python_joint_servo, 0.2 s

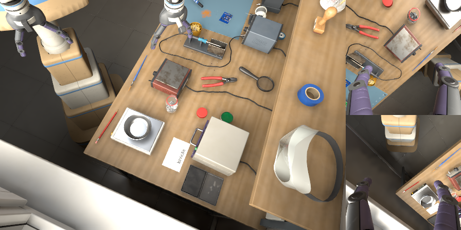R joints 120 -15 -90 87 -84 29 104, 282 34 314, 0 0 -100, 0 100 0, 126, tips 0 -74 146, 0 74 147. L joints -32 140 11 106 -48 31 -132, 362 444 265, 0 0 -100, 0 -100 0, 126, tips 0 75 146, 0 -74 147. Torso joints 631. Camera 875 208 890, -35 18 -92, 38 92 4
right.servo_j([2.086, -0.266, -1.563, 1.521, -1.459, 0.498, 1.816])
right.gripper.move(0.126)
right.move_thumb(0.000, -0.074, 0.146)
right.move_index(0.000, 0.074, 0.147)
left.servo_j([-0.553, 2.441, 0.199, 1.845, -0.845, 0.539, -2.312])
left.gripper.move(0.126)
left.move_thumb(0.000, 0.075, 0.146)
left.move_index(0.000, -0.074, 0.147)
torso.move(0.631)

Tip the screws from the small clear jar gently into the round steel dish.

right.servo_j([2.096, -0.267, -1.561, 1.517, -1.460, 0.507, 1.814])
left.servo_j([-0.538, 2.457, 0.174, 1.850, -0.819, 0.549, -2.304])
torso.move(0.609)
